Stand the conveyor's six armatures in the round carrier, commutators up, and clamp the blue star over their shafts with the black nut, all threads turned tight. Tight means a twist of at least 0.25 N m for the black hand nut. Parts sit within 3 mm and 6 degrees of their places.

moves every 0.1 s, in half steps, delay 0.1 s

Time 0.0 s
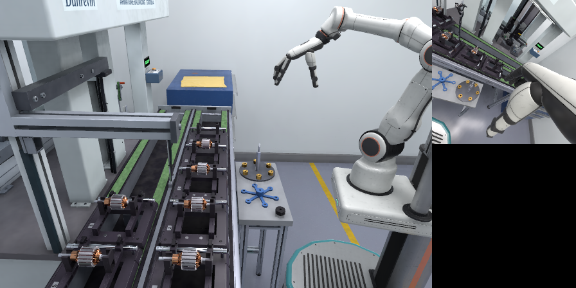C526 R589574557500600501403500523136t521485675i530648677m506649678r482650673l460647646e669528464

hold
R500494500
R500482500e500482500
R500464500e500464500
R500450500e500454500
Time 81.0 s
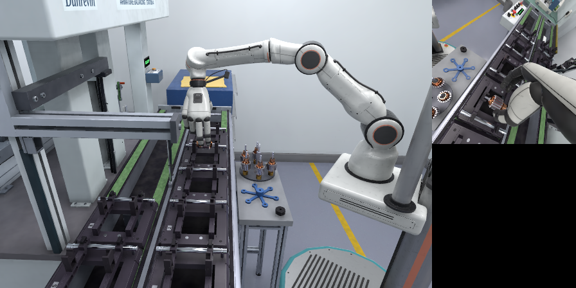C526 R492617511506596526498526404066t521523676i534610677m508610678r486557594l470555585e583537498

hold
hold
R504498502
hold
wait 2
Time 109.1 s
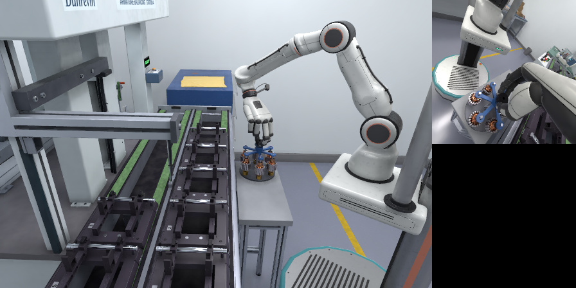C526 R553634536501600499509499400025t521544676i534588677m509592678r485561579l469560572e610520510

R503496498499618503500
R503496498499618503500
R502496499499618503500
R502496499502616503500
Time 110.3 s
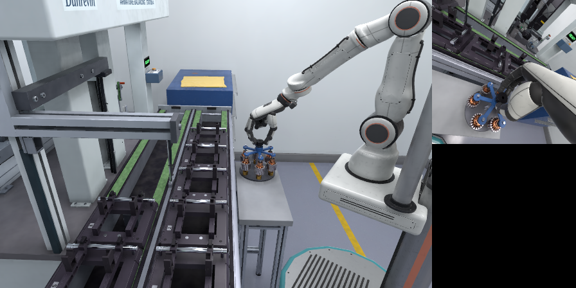C526 R553634535499600499405500532032t522541676i535592677m508594678r485561579l469560572e648505479

Rt499490500i499509500m500508499r500497504l501497504
Ri499510500m500506500r501496506l500498504
Rt500495500i499509500r500499507l501497508
Ri500502500r500499504l501499504
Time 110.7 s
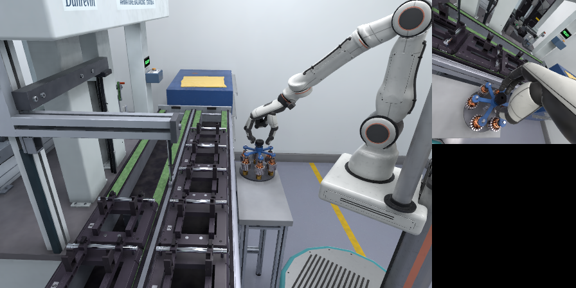C526 R553634535499600500405499531048t521532676i534602678m508601678r486558585l469557577e648505479

Ri500498500r500500503
R501500497r500500503l500500502
Rr500500503
Rr500500503l500500502
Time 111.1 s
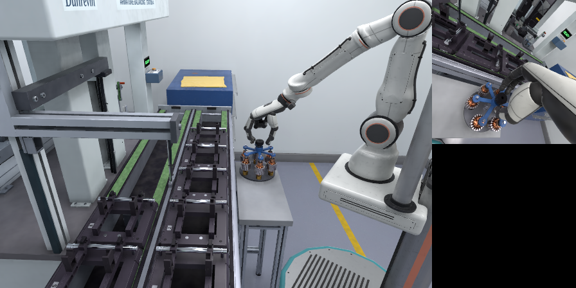C526 R553634535499600500405500531047t521532676i533600678m508601678r486558589l469556581e649505479

R501500502r500500503l501500502
Rr500500503l501500502
R502500499499490498500l501500502
R502502499499466498500r500499502
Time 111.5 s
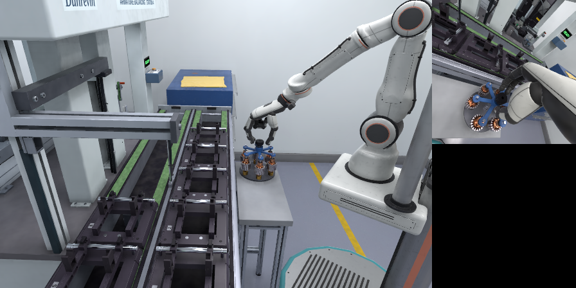C526 R553634535500600499404500528047t521532676i533600678m508601678r486558593l470556583e648505480

R501502502502446499500l500499501
R499502503500438500500
R500502500499424498500
R501500502500408500500
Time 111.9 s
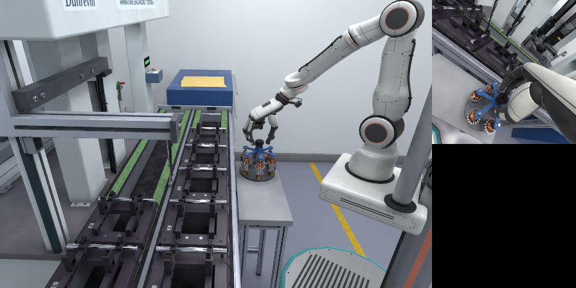C526 R553635535501600500402501481047t521532676i533600678m508601678r486557594l469555584e640506488

R500498504498396501500
R502500503497386499500
R502502503497382499500
R501502502497382499500
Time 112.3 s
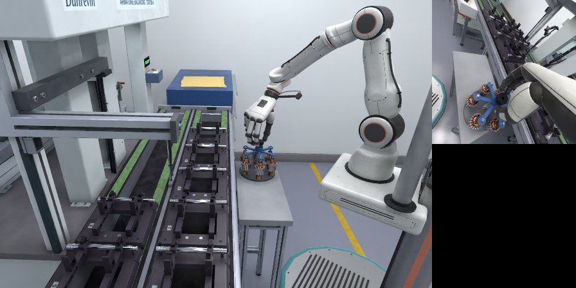C526 R553634535499600501447500415047t521532676i534600678m508601678r486557594l469555584e625511504

R501500502499380498500
R500500500501380497500
R498502501500382496500
R498502501500380496500
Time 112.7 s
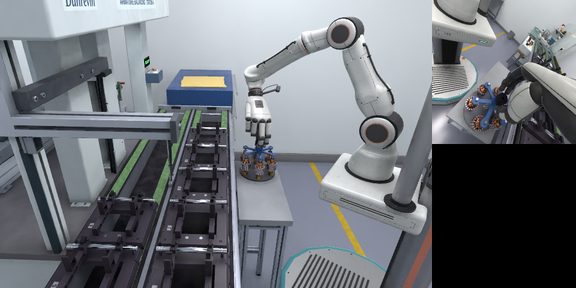C526 R552634536498600499532500405047t521532676i533600678m508601678r486557594l469555584e609520510

R499500498501382497500
R499498498502384499500
R499498498503384498500t500503501i500497501m501495500
R499498498503382498500t500509501i500491501m501489500
